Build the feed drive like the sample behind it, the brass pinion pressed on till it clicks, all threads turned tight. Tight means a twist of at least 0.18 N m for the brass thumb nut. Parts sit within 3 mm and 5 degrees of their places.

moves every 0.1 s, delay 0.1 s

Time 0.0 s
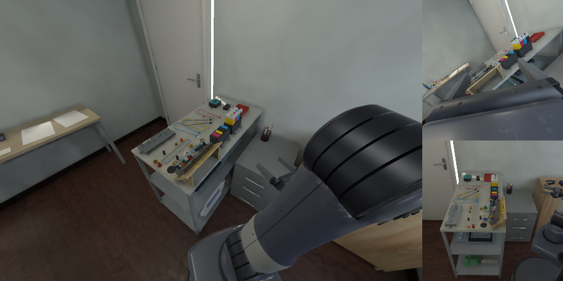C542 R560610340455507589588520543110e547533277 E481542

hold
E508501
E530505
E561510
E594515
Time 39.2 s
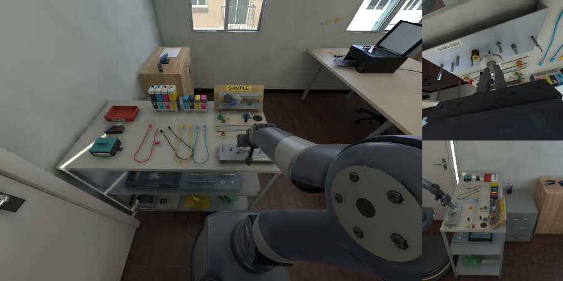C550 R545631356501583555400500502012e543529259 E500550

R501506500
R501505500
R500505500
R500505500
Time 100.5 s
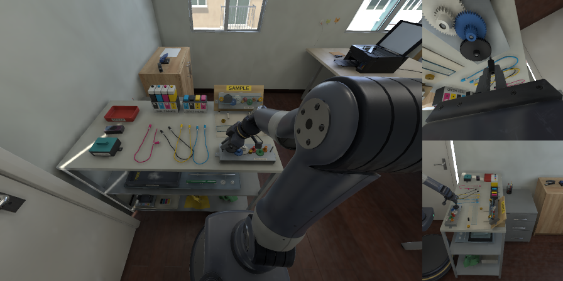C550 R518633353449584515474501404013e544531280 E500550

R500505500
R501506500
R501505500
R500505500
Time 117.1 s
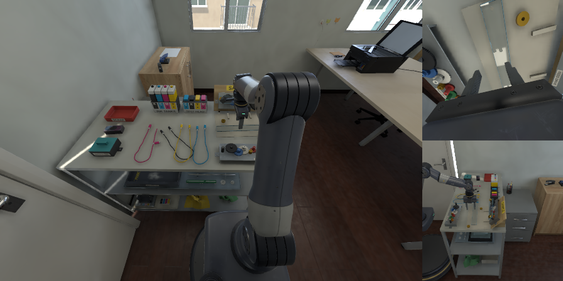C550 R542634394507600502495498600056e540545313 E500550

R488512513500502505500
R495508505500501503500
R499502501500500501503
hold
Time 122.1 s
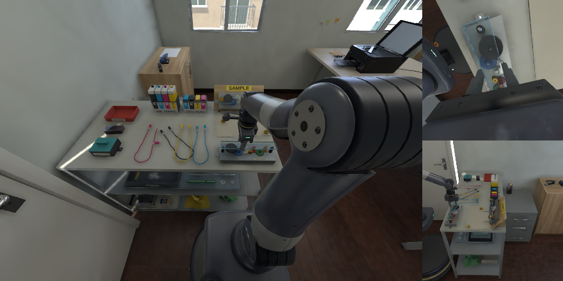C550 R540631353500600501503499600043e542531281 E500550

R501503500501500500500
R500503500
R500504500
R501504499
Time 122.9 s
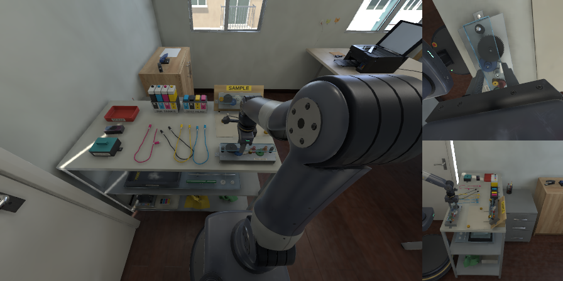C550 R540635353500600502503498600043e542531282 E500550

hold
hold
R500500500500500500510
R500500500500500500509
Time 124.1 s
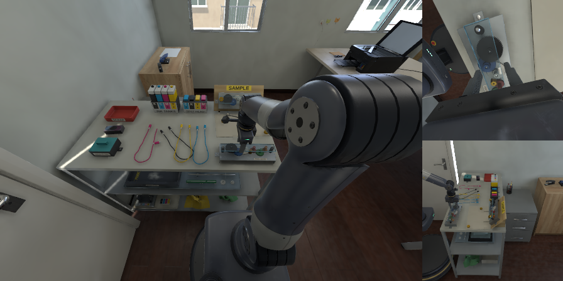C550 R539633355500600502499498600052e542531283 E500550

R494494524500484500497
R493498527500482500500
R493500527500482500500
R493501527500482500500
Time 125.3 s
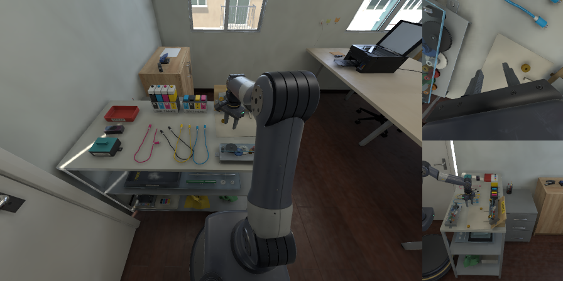C550 R530633389500600501429499570046e538543310 E500550

R494503526500482500500
R493503526500482500500
R493503526501483500497
R494503526501483500500
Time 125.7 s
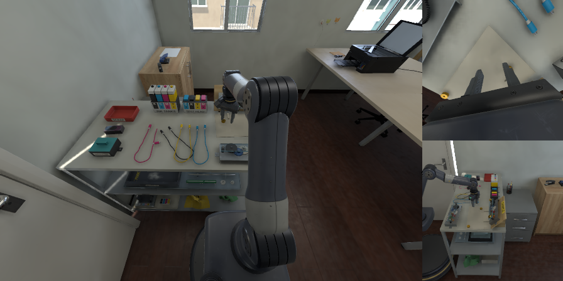C550 R527634402500600501411499545044e535552322 E500550

R494505525500483500500
R495508521500486500500
R496509515500489500500
R498505508
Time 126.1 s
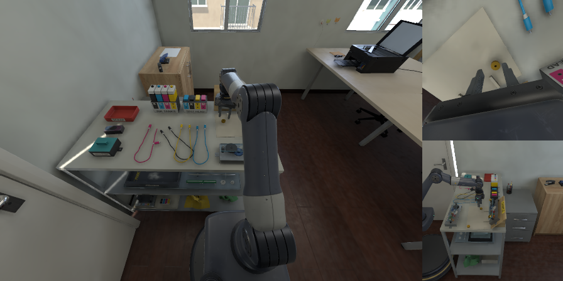C550 R525637411500600501404500527043e534559329 E500550

R500501502501499500500
hold
hold
hold
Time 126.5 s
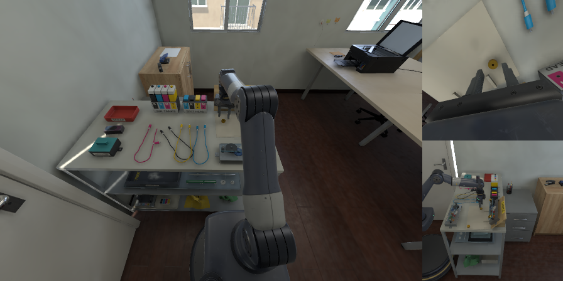C550 R524638413500600501403500524043e533561331 E500550

hold
hold
hold
R501498499
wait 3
R500508499
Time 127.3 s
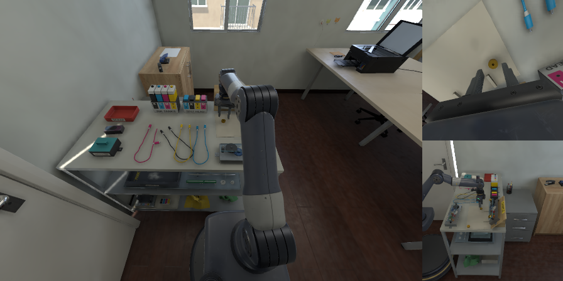C550 R524637413500600501403500524043e533561331 E500550

R500515500
R500519500
R501518499
R501515499
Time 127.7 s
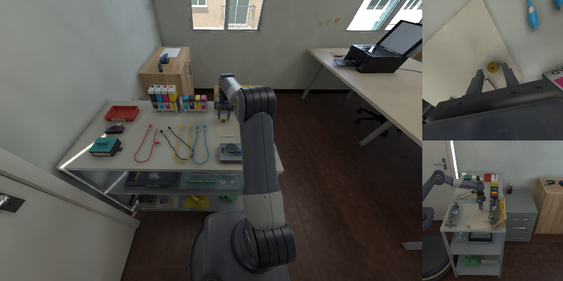C550 R524645413500600501403500524043e533563333 E500550

R501510499
hold
hold
hold
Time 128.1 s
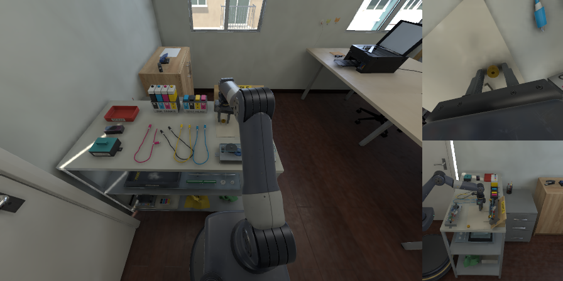C550 R524648413500600501403500524043e533564334 E500550

R500499499500500500460
R500499499500500500460
R500500499500500500460
R501499500500500500467
hold
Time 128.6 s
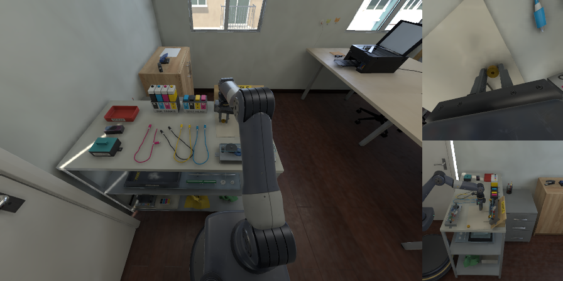C550 R524648413500600501403500524026e533564334 E500550

hold
hold
hold
R500492491500495500500
R499486484500489500500
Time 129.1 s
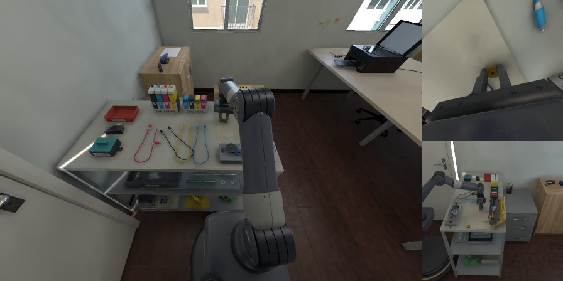C550 R524648413501600501403500523025e533564334 E500550

R499484478500485500500
R499487474500483500500
R499488473500483500500
R498488472500482500500
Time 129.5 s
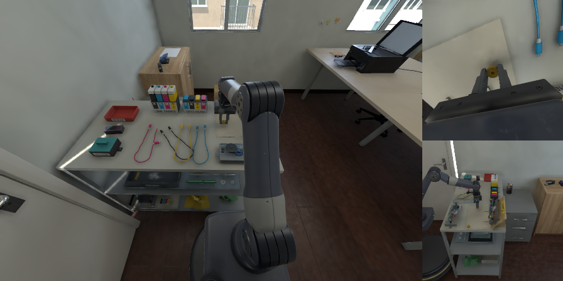C550 R523641402501600502400501496025e533553324 E500550

R498489473500481500500
R499490473500482500500
R499490472499482500500
R499490472499482500500
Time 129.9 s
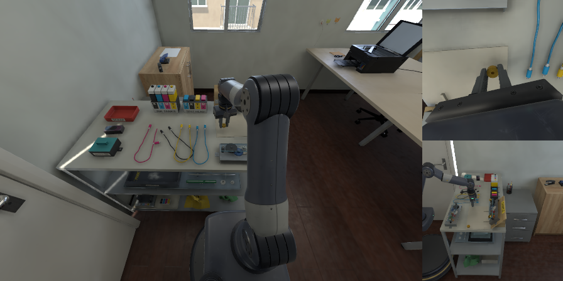C550 R523638392501600502404501472025e534547316 E500550

R498491472500481500500
R499491473500482500500
R499491474500482500500
R498491474500482500500
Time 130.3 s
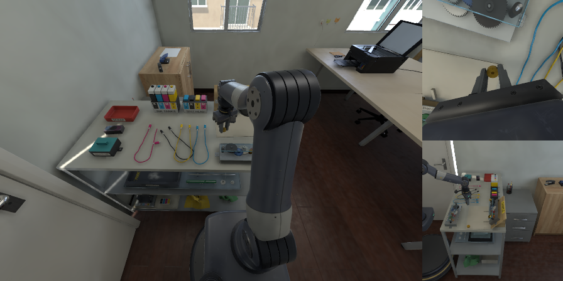C550 R522634378501600502418502443025e535539304 E500550

R498491472500482500500
R499492472499482500500
R499492473499482500500
R499492474500482500500
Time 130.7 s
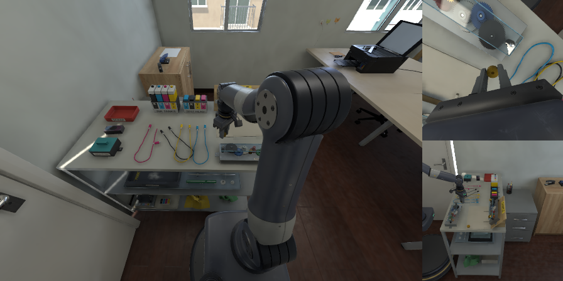C550 R521631368501600502434502425025e536536296 E500550

R498493473500482500500
R498494474500483500500
R499498477500485500500
R500501481500487500500
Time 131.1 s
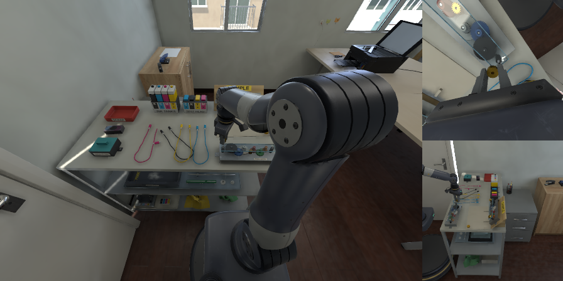C550 R520629356501600502458502409025e537532283 E500550

R500501490499493500500
hold
hold
hold
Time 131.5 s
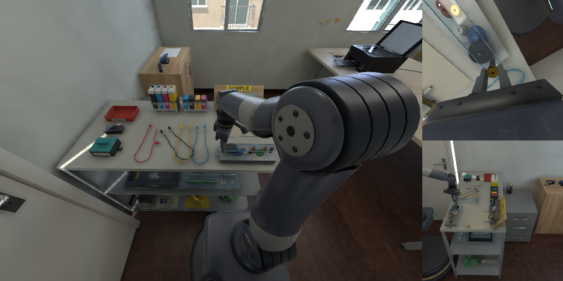C550 R520630353501600501464501407025e538531282 E500550

hold
hold
hold
R501500500
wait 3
R500501500
R500503500
R501503500
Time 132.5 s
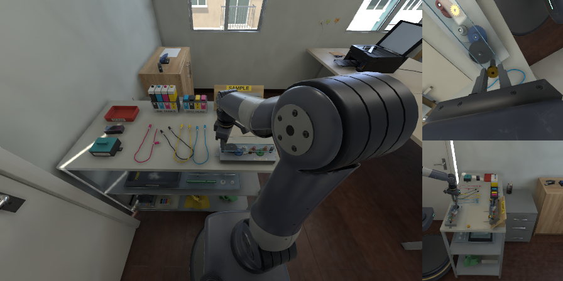C550 R520630353501600501464501407025e538531282 E500550

R501503499
R501503499
R501503500
R501503500
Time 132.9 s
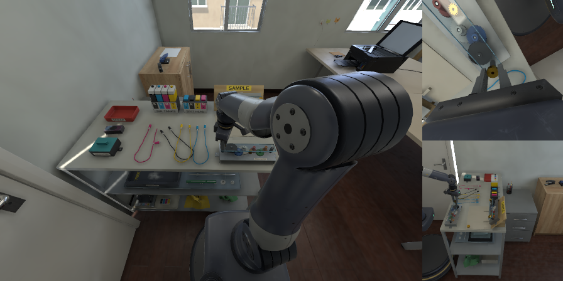C550 R520632353501600501464501407025e537532283 E500550

R501503499
R501503499
R500501500
hold
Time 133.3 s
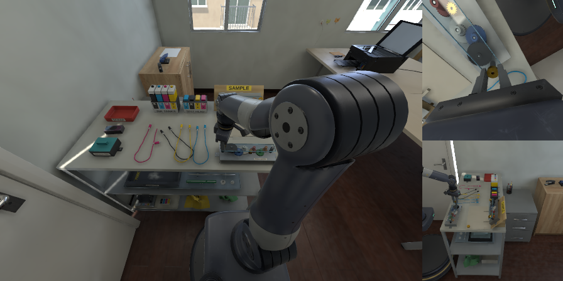C550 R520633353501600501464501407024e537532283 E500550

hold
R501501500501521500500
R501501500501543500500
R501501500500550501500
R501501500500552501500
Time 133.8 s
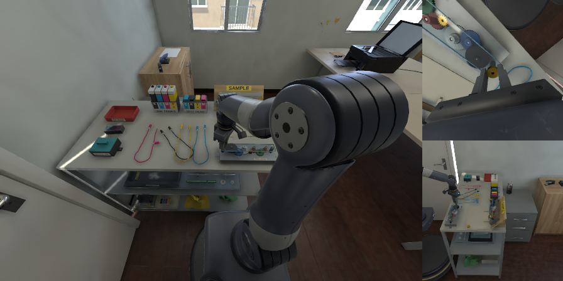C550 R520633353501600502438502422024e537532283 E500550

R501501500500552500500
R501501501500552500500
R501501501500552500500
R502501501500552500500
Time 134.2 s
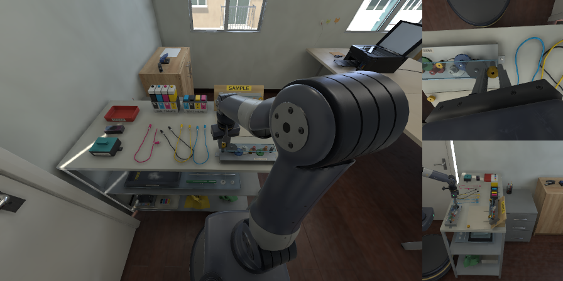C550 R519633353500600501401500488024e537532284 E500550

R502500500500552500500
R502500500500551500500
R502500500500551500500
R503500500500551500500
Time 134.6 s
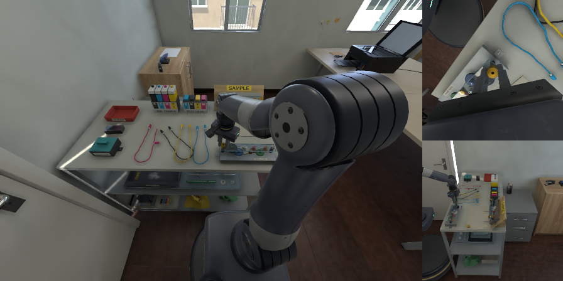C550 R519633353500600501421499561023e537532283 E500550

R503500500500551500500
R503500500500552500500
R503500500500553500500
R503500499500552500500
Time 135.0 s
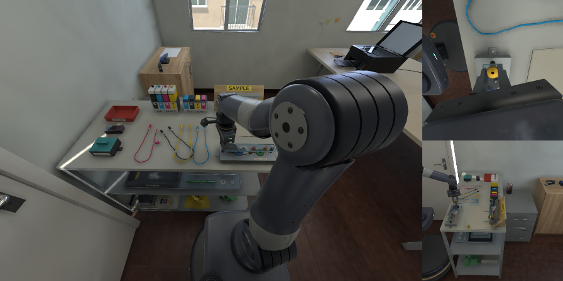C550 R519633353500600502485498599023e538532284 E500550

R503500499500551500500
R503501499500552500500
R503500499500552500500
R503500499500548500500
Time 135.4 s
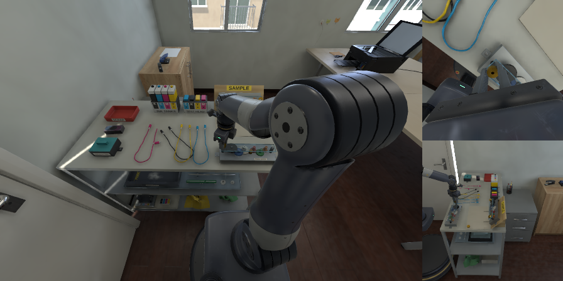C550 R519633353500600502559499581023e537532283 E500550

R503500498500531500500
hold
hold
hold
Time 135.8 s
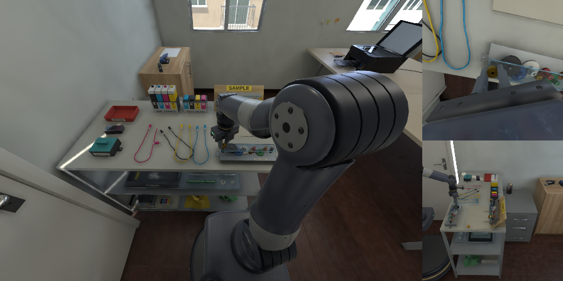C550 R519633353500600502588499547023e537532283 E500550

R501499499500500500500
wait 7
R502500499500477499510
R502500498500454499500
R502500498500445500500
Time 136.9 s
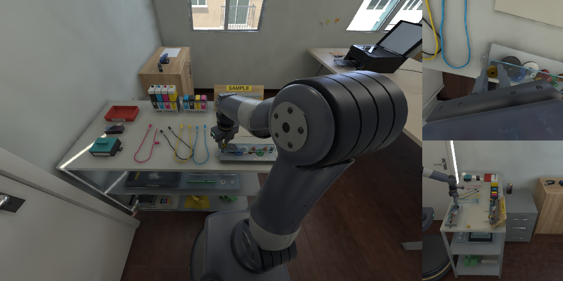C550 R519633354500600502582499557024e537532284 E500550

R501500500500445500500
R501500500500445500500
R501500500500445500500
R501499499500445500500
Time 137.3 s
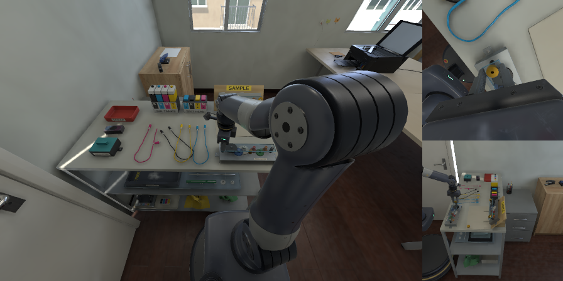C550 R520633353500600502512498599033e537532284 E500550

R500499499500444499500
R500500500500446499500
R501500500500445500500
R501499500500445500500
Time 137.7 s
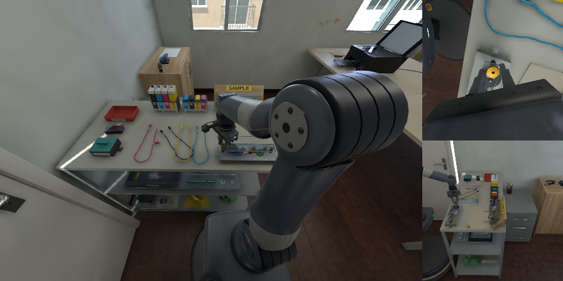C550 R520633353501600502435499576033e537532284 E500550

R501499499500445500500
R500500500500446500500
R500500500500446500500
R500500500500444500500
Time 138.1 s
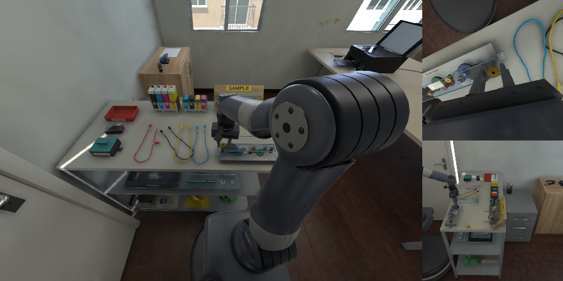C550 R520633353500600502400500503033e537532283 E500550

R501499499500445499500
R501499499500446499500
R501500499500445500500
R501500500500445500500
